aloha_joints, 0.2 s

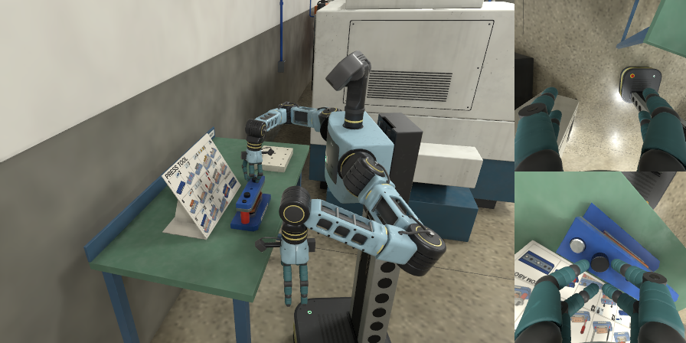R joints 75 60 -74 126 -100 91 133, 408 -184 1003, 12 5 -99, -38 93 0, 28, tips 18 -22 131, 19 22 131, -19 10 127, -19 -10 127. L joints 121 110 -100 119 -89 113 -80, 299 481 1080, 0 0 -100, 0 -100 0, 112, tips 19 66 131, 19 -66 131, -19 -66 131, -19 66 131. Torso joints 735. Base. Camera 379 1137 1738, 0 -88 -47, -100 1 -3
[2.119, 1.915, -1.740, 2.079, -1.558, 1.964, -1.389, 1.00, 0.019, 0.066, 0.131, 0.019, -0.066, 0.131, -0.019, -0.066, 0.131, -0.019, 0.066, 0.131, 1.307, 1.041, -1.293, 2.205, -1.737, 1.593, 2.317, 0.25, 0.018, -0.022, 0.131, 0.019, 0.022, 0.131, -0.019, 0.010, 0.127, -0.019, -0.010, 0.127, 0.735, 0.000, 0.000, 0.000]

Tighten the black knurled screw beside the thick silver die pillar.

[2.119, 1.914, -1.739, 2.079, -1.558, 1.964, -1.388, 1.00, 0.019, 0.066, 0.131, 0.019, -0.066, 0.131, -0.019, -0.066, 0.131, -0.019, 0.066, 0.131, 1.289, 1.079, -1.272, 2.209, -1.660, 1.527, 1.663, 0.26, 0.018, -0.023, 0.131, 0.019, 0.023, 0.131, -0.019, 0.018, 0.129, -0.019, -0.019, 0.129, 0.735, 0.000, 0.000, 0.000]
